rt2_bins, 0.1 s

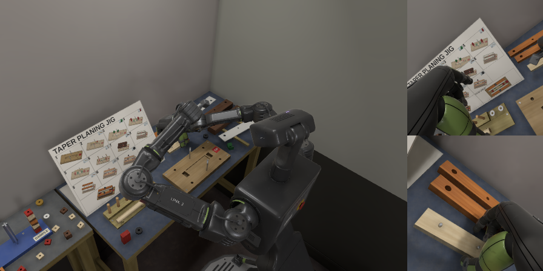R 624 -177 25, 0 0 -100, 100 -8 0, 28, tips 15 17 124, 15 76 125, 6 44 74, -10 40 67, -21 39 59. L 453 65 328, 0 0 -100, -100 0 0, 72, tips 15 12 123, 16 -105 124, 6 -44 75, -10 -40 66, -22 -39 60. Base. Camera -189 710 1204, 44 -58 -68, -75 -65 7

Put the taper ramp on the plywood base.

0 128 128 128 128 128 128 193 128 130 128 128 127 128 128 128 128 128 128 128 128 128 128 128 128 128 128 128 128 64 128 128 128 128 128 128 128 128 128 128 128 128 128 128 128 128 128 128
